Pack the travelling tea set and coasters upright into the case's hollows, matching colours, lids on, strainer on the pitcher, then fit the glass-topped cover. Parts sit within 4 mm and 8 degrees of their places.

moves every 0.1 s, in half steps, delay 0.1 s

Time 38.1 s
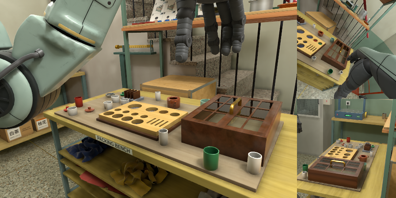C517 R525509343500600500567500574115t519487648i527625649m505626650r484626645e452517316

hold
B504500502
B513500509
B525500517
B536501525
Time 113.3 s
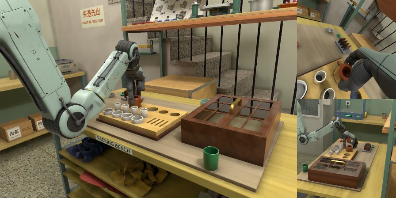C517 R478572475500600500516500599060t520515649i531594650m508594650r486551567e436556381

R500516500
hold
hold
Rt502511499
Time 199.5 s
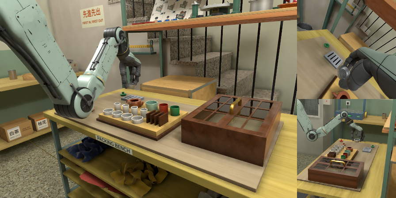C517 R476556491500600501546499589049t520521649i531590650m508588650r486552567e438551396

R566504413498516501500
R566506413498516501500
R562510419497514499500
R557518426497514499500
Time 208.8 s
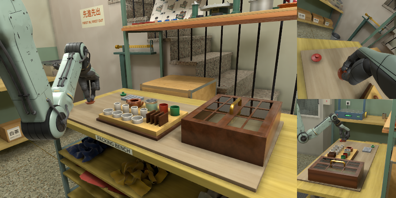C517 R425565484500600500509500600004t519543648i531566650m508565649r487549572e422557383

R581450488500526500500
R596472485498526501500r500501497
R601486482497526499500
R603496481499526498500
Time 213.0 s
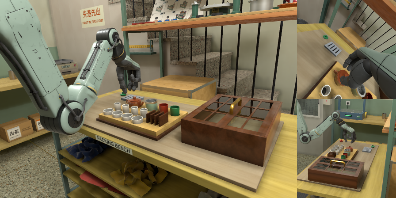C517 R467557476501600500547499588032t520531648i531581650m508581649r487548579e431555386

R399498518499476503500
R399500518501476502500
R399500518501476502500
R399500518501476502500
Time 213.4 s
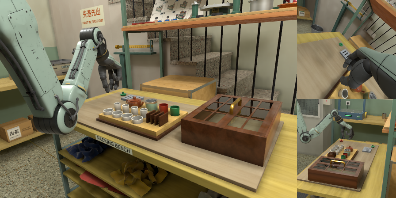C517 R445557480501600500530499595032t520531648i531581650m508581649r487549580e426556386

R399500518501476502500
R400500519499476503500
R400500519498476501500
R399502518500476500500
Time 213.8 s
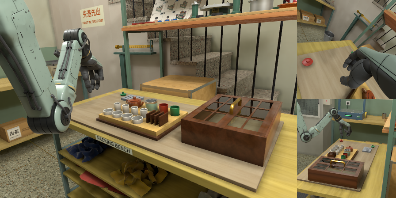C517 R422557484501600500512500599032t520531648i531581650m508581649r487549580e420555389

R399508518501476502500
R403518516501478502500
R409528515501478502500
R424544514501478502500
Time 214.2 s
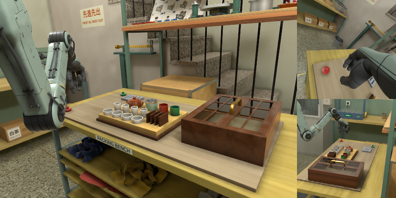C517 R400560488501600500494500600032t520531648i531581650m508581649r487549580e415554391

R446556512501480502500
R471554506501486502500
R489542501502492504500
R498524501
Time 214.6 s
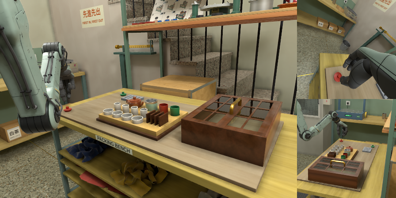C517 R389570490501600500481500598032t520531648i531581650m508581649r487549580e414556387

hold
R503500501500500500500
R502500499
R502502499i500499500
R504508498t500504500i500496500m500496500
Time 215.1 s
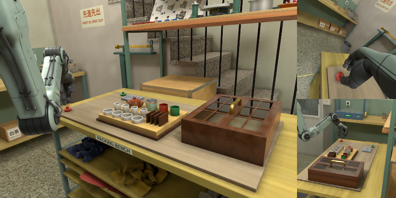C517 R389573490500600500480500598032t520531648i531581650m508581649r487549580e415556386

R508516498
R506522499i500496500
R502526499t500503500i500495500m500496500
R502524499t500503500m500496500
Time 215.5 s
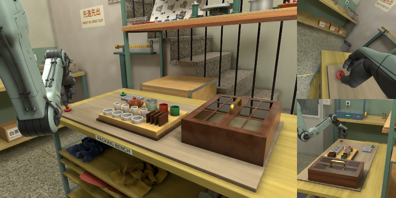C517 R390576490500600500480500598024t520535648i531577650m508578649r487549580e415556384

R500520500i500495500
R500512500t499503500i500495500m500496500
Rt499503500i500495500m500496500
Rt500503500i500495500m500496500
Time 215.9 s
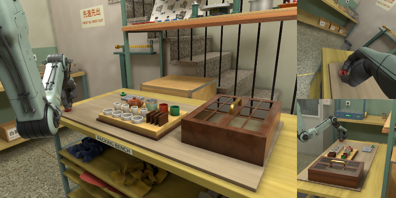C517 R390580490500600500480500598015t520538648i531571650m508573649r487549580e416557383

Rt500504500i500495500m500496500
Rt500504500i500495500m500496500
Rt500499500i500499499m500496500
Ri500500499m500496500
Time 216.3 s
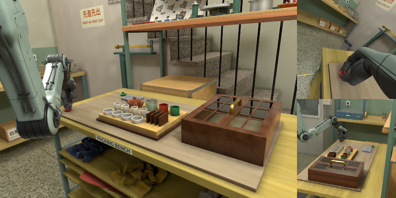C517 R390580490500600500480500598008t519540649i531567651m508568649r487549580e416557383

R500498500m500496501
R500480500m500496500
R502458499500504500500t501505499i499498500m500500499r500500499
R510434497500510500500t501509498i499496499m500499498r500500497
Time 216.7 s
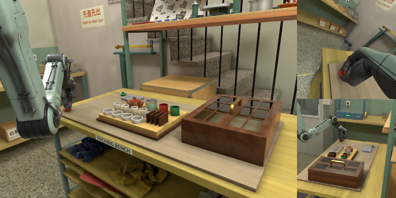C517 R390577489500600500480500598008t519539649i531567650m508564650r487549580e415556385

R521418494500514500500r500500496
R542420485498516501500m500498499
R562430480498518501500t501507498i499496498m500497498r500500497
R581450474499518498500t501508498i499495498r500500497
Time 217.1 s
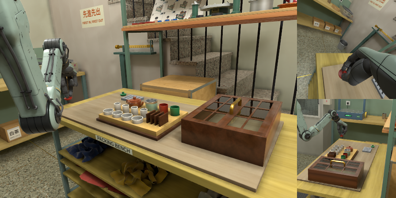C517 R397560487499600501491499600005t519542648i531567650m508564649r487549576e416555390

R593472471499518498500r500500497
R598488468497520499500m499497499r500500497
R603496468497520499500t501508498r500501497
R603500468499518498500r500501497
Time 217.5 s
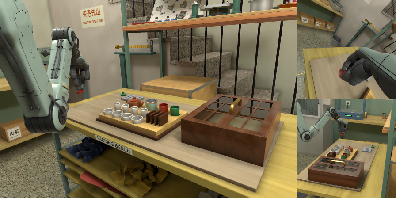C517 R418555481500600500506500600004t519542648i531567650m508564649r487549572e421556386

R602502466499518498500
R600502467499520498500t501508498i498494498r500501497
R601500469499520498500
R601500469499518498500
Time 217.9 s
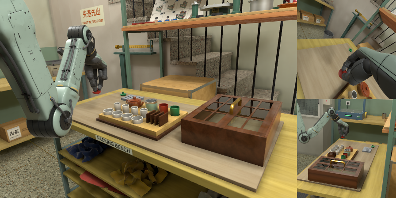C517 R440555473500600500520500598004t519543648i531567650m507563648r487550569e426557382

R600500467499518498500t502508498i499493498m500498500r500501499
R600500467499518498500
R600500467499520498500
R601502469499520498500
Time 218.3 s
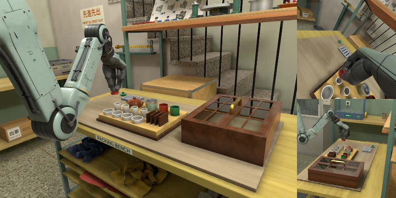C517 R463554466500600500534500594003t519542648i531566650m508563649r487551567e432557380

R601502469499518498500
R600500467499518498500
R600500467499520498500
R599502470499520498500
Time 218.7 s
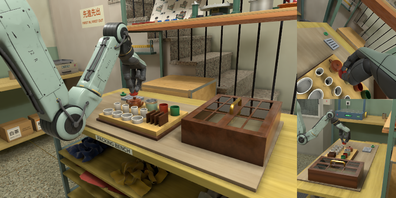C517 R485555459499600500547500588003t519542648i531566650m508563649r487551567e438556380

R597508471499518498500
R591516472501518497500
R577524474499516498500
R548530484499510498500
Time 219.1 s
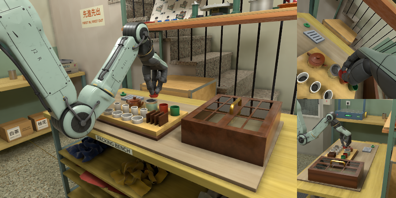C517 R506557452499600500559500581003t519542648i531566650m508563649r487551567e445555380

R524530494501506497500
R506520499
hold
hold
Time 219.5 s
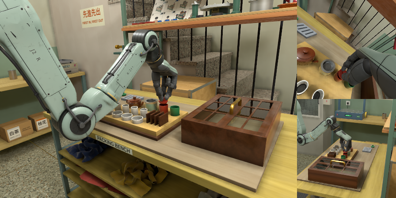C517 R511563451500600500562500578003t519542648i531566650m508563649r487551567e443555378

R500500500
R500500500498500501500
R503502501492500506500m500499500
R506504504488500511500
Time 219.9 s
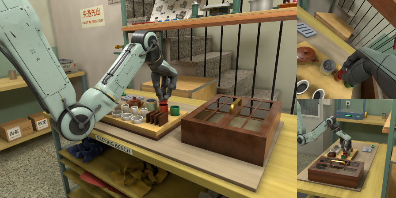C517 R511563451499600499562501578003t519542648i531566650m508563649r487551567e445555379

R505506502490500507500
R503506501t503510497i498492497m500498499
R501504502
R499502503504500498500
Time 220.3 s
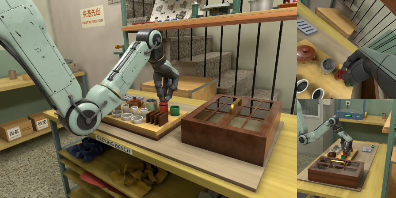C517 R512564451495600493562508578003t519543648i531566650m508563650r487551567e447554381

R500502500508500494500
R499504498510500493500
R498504496510500493500
R498504496506500495500
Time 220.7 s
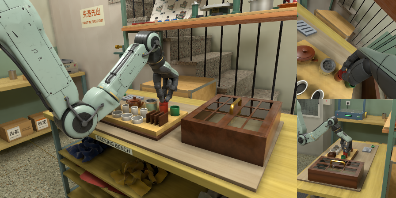C517 R512564451499600499562501578003t519543648i531566650m508563649r487551567e443555378

R496510497
R500514500498500501500
R500512500
hold
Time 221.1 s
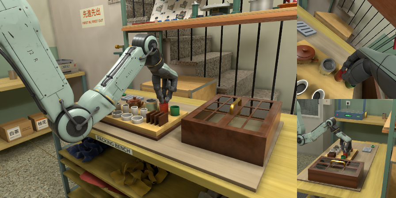C517 R512565451501600501562499578003t519543648i531566650m508563649r487551567e442556377

hold
R500514500
R500520500
R500522500
R499526498m501500500
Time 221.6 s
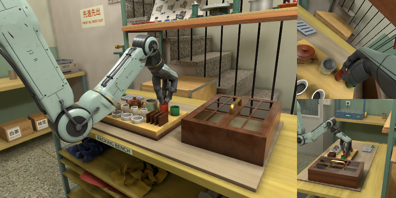C517 R512566451501600501562499578003t519542648i531565649m508562649r487551567e442556376

R499528498t502511497i499495499m500498499
hold
hold
R500520500
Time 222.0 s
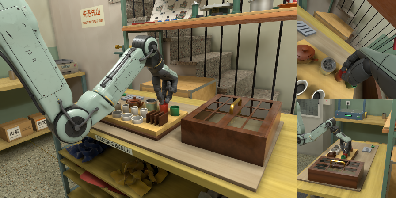C517 R512566451501600502562498578003t519541648i531564650m508562649r487551567e442556376

R499514498
R497508499
R497502499
R500498500
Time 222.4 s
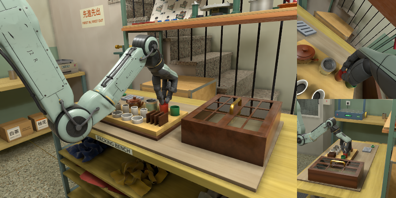C517 R512566451500600501562499578003t519542648i531565650m508562649r487551567e442556377

R500494500
R500492500
R500490500
hold
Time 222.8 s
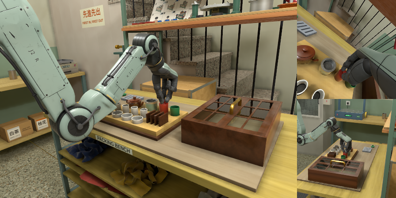C517 R512565451500600500562500578003t519542648i531565650m508563649r487551567e443556377

hold
hold
R500504500
R500508500
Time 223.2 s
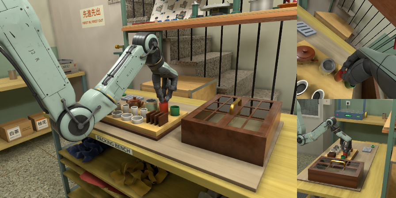C517 R512565451500600500562500578003t519542648i531565650m508563649r487551567e443556377

R500508500
R500506500
hold
hold
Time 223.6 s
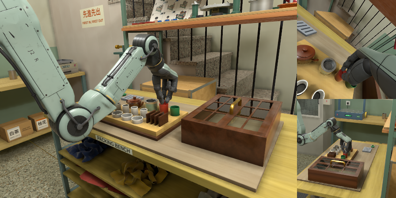C517 R512566451500600500562500578003t519542648i531565650m508563649r487551567e443556377

R500504500t501505499i499497499m500498499
Rt500501500i500499500m500499500
Rt500499500i500501500m500501500
R500504500
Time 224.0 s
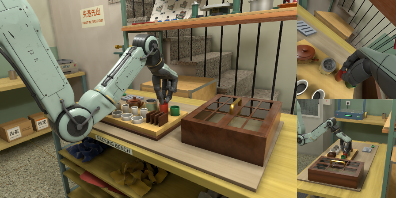C517 R512566451500600500562500578005t518541649i532566650m508563649r487551567e442556377

Rt500499500i500502500m500502500
Ri500502500m500502500
Rt501495500i500506500m500507501r500500501
Rt501492500i500511500m500515501r500498506
Rt501489500i500515500m500521501r500499506
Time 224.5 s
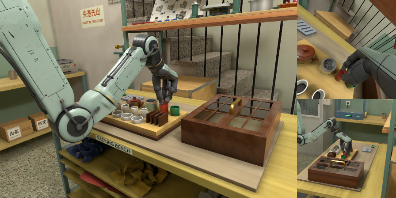C517 R512566451500600500562500578011t519538649i532570650m508566649r487551568e442556377

R500496500t500493500i499512499m500515500r500499506
R500480500t500497500i499505500m500505500r500499506
R497464504t500501500i499500500m500498500r500499506
R491458518500496500500r500499504
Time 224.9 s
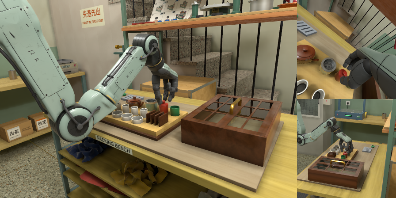C517 R512563451500600500562500578034t519530649i531583650m508583650r487549576e444555378

R480462535500494500500i500499500
R466472560500492500500r500500501
R453482580500488500500r500500501
R448490587500486500500
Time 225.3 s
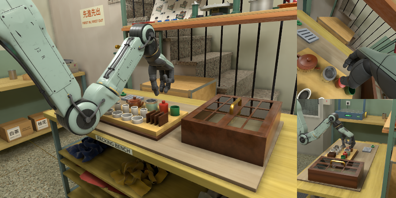C517 R506556461501600500558500582031t519531649i531581650m508581650r487549579e446552386

R447496590501488502500
R447500590501488502500
R447500590500488500500
R447500590502488499500
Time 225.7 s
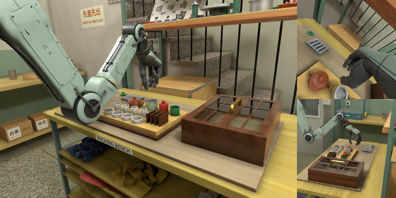C517 R494555481500600499550501587031t519531649i531581650m508581650r487549580e445549397

R445500591503486501500
R447500590503486501500
R450500591502488499500
R450500591502488499500
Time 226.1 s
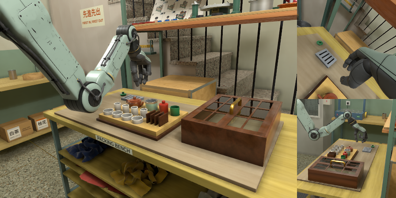C517 R482555501500600499541501591031t519531649i531581650m508581650r487549580e443543408

R447498590503488501500
R447498590503488501500
R449500589503486501500
R449504589503486501500
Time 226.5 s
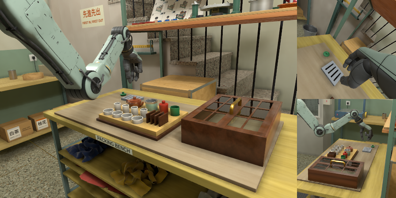C517 R470555522500600499532501595031t519531649i531581650m508581650r487549580e441535421

R450508591502488499500
R449518589502488499500
R452532583503488501500
R464550566504488500500
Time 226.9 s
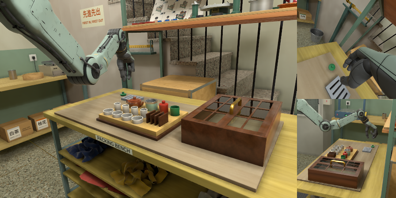C517 R458558542500600498522501598031t519531649i531581650m508581650r487549580e437525433

R474562547504490500500
R488560524503494501500
R496544511503496501500
R501524502
